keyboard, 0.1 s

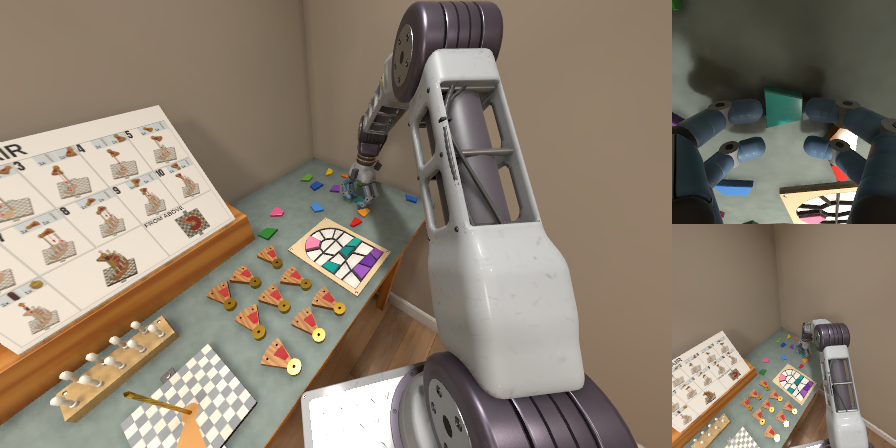R 76 513 649, -13 98 -12, 68 0 -73, 33, tips 19 -24 131, 18 25 131, -18 25 131, -18 -25 131. Base. Head -12 44. Camera 1322, 0 70 72, 100 0 0

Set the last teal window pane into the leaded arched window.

> x16 thumb 0 3 0 index 0 -4 0 middle 0 -4 0 ring 0 4 0
